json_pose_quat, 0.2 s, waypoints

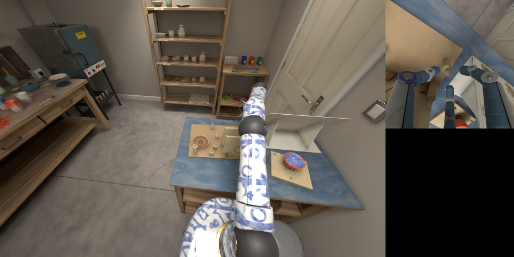R 715 -128 131, 13 -6 -99, 9 -99 7, 45, tips 0 -31 146, 27 15 147, -26 15 146. Base. Camera 20 161 720, 70 9 -71, 12 -99 0
{"arm": {"position": [0.715, -0.128, 0.131], "rotation": [0.033, 0.996, 0.049, 0.061], "gripper": 0.045, "thumb": [0.000, -0.031, 0.146], "index": [0.027, 0.015, 0.147], "middle": [-0.026, 0.015, 0.146]}, "base": [0.000, 0.000, 0.000]}

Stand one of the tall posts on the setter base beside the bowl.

{"arm": {"position": [0.714, -0.128, 0.107], "gripper": 0.046, "thumb": [0.000, -0.031, 0.147], "middle": [-0.027, 0.015, 0.147]}}
